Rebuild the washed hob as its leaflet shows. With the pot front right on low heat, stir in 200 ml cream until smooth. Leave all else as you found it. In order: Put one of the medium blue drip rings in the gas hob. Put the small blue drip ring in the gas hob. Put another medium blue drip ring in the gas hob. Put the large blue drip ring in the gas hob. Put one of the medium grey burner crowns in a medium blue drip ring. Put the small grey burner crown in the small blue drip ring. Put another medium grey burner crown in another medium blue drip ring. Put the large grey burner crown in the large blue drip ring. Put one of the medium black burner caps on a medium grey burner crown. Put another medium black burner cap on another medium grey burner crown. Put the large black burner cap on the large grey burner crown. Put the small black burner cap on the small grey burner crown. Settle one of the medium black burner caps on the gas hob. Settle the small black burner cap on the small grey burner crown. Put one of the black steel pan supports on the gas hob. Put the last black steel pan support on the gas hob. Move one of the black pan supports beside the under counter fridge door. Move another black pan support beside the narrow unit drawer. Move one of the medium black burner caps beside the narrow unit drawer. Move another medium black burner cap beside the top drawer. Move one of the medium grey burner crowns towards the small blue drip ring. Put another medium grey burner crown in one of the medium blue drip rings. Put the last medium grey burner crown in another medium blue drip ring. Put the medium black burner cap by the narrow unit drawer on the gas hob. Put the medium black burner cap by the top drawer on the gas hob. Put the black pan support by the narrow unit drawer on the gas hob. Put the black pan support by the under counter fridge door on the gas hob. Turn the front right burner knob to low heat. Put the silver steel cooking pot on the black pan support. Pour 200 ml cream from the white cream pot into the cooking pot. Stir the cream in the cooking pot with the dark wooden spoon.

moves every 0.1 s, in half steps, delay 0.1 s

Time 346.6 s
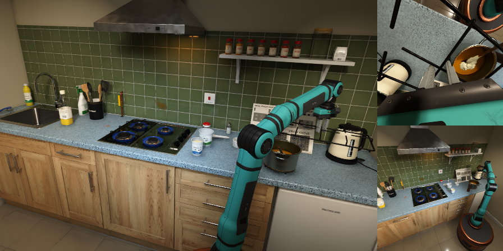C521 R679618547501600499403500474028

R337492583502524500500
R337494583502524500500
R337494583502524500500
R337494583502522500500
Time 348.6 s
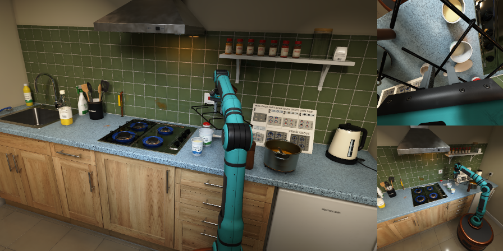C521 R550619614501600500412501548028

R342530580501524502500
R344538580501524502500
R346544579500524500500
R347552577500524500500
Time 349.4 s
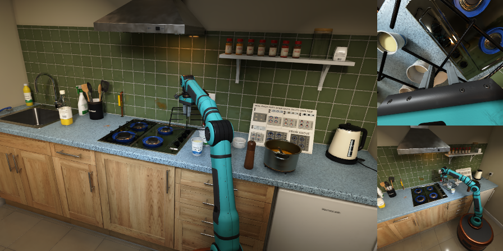C521 R501634640501600500431500572028

R353570574500524500500
R353570574500524500500
R358570573500524500500
R365566569500522500500
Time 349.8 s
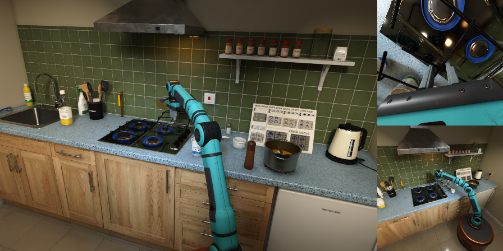C521 R477645652501600500442500582028

R383560561500520500500
R405552548500516500500
R436544531
R465536516
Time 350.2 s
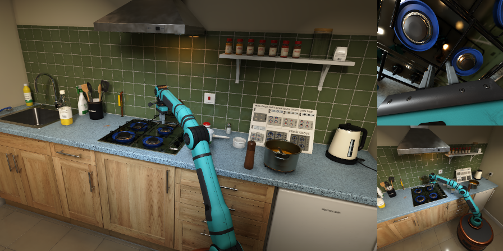C521 R457656663501600500453501588028

R486522507
hold
hold
hold
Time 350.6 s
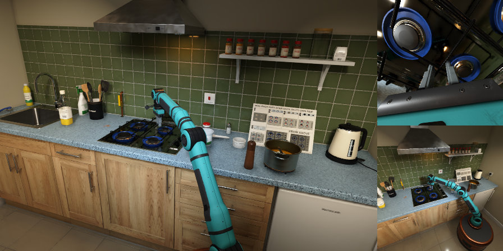C521 R453662665501600500454501589028

R501494496
hold
hold
R503504497502502500500
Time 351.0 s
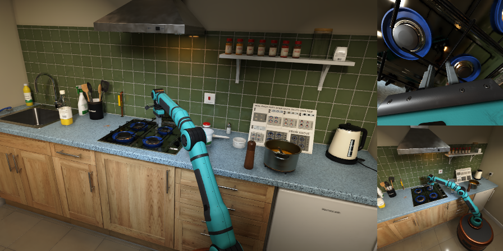C521 R453662665501600500454501589028

R503518495
R505538495501502502500
R506552493
R503558495
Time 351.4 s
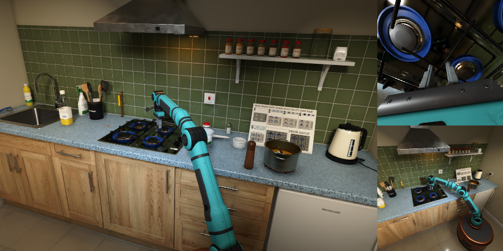C521 R453667665500600501455499589028

R503552497
R501540496
R501528496
R501516496
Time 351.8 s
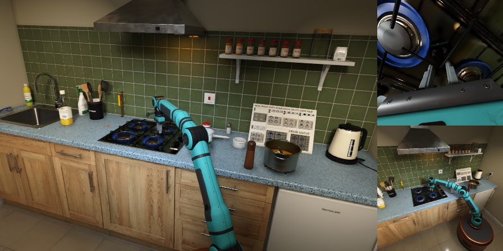C521 R454676665500600500455499589028

hold
hold
hold
R500492498
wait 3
R501496496500500500514
hold
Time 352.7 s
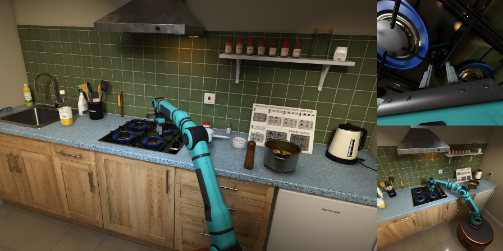C521 R454678665500600500455500589028

hold
hold
hold
hold
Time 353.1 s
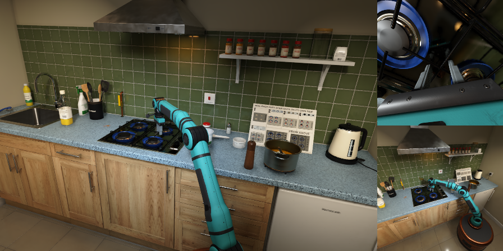C521 R454678665500600500455500589042

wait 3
R503498497
hold
hold
R501496496
hold
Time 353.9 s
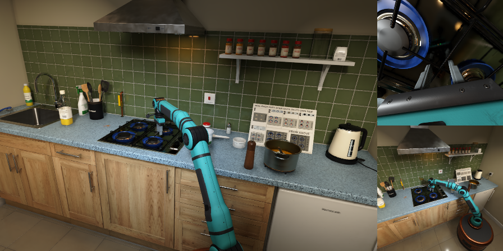C521 R454678665500600500455500589042

hold
R501484496
R503472495
R510454486500504500500
R519444474500512498500
R542446449501526494500
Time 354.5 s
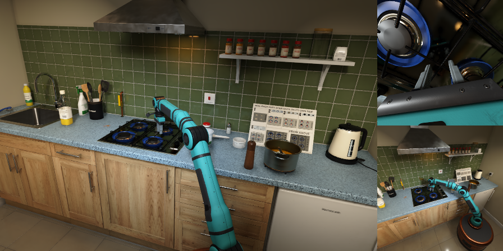C521 R454675664500600500456500590042

R563456421501542490500
R587466394501556486500
R601470377502566484490
R607472368500570484500
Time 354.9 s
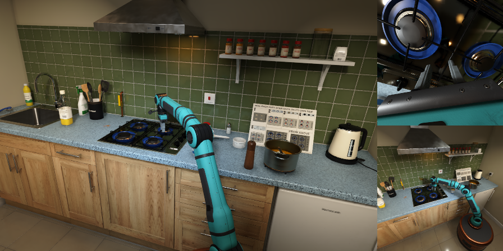C521 R463668654504600500474501596042

R607472368500570484500
R597476378500562485500
R584478395499554487500
R564482419499542489500
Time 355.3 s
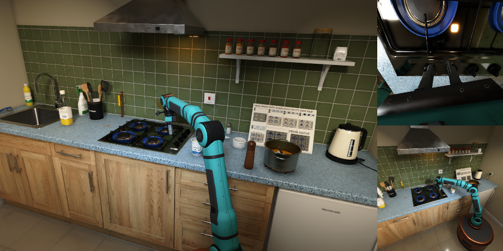C521 R480664634512599498512501599032

R545488443498530491500
R525492467
hold
R504496491500502500500
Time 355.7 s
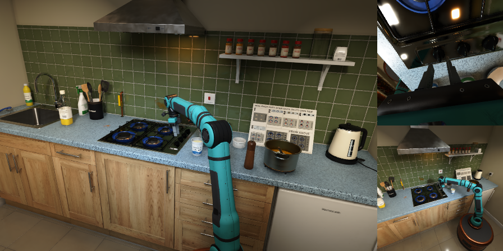C521 R488662623516599495531500595032

R501496494
hold
hold
R499506498
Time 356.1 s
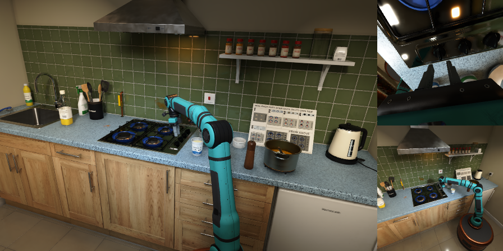C521 R489662622516599495532500595032

R498518500
R500534500
R500546502500498498500
R500550500
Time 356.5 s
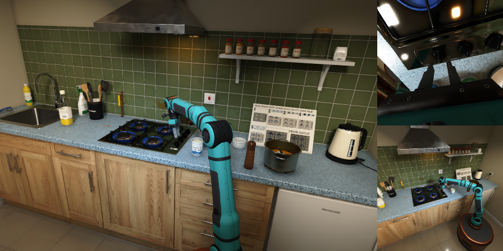C521 R489665623516599494532500595032

R500548498
R500540498
R500530498
R500518498
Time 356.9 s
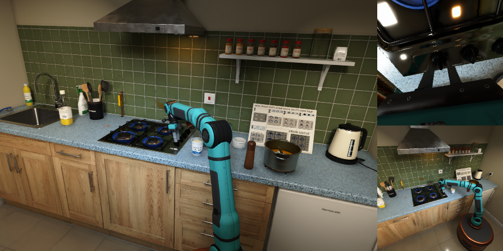C521 R489673623517598495531500595032

hold
hold
hold
R499498496500500500469
hold
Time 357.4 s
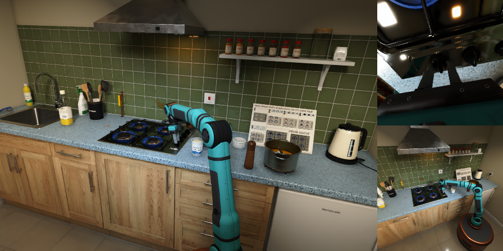C521 R489675623517598495531500595032

hold
R500498498
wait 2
R500498498500486500500
R500498498500470500500
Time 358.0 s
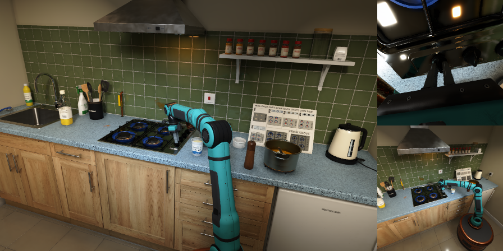C521 R489675623517598495531500595014

R500498498500458500500
R500498498500454500500
R500498498500454500500
R499498498500454500500
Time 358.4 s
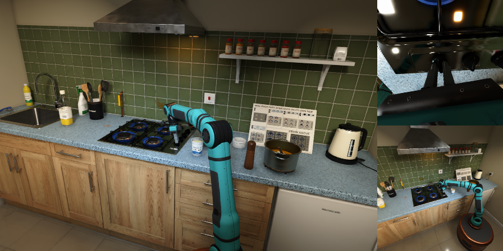C521 R489675623518598498510500600014

R499498496500454500500
R499498496500454500500
R501498496500454500500
R501498496500454500500
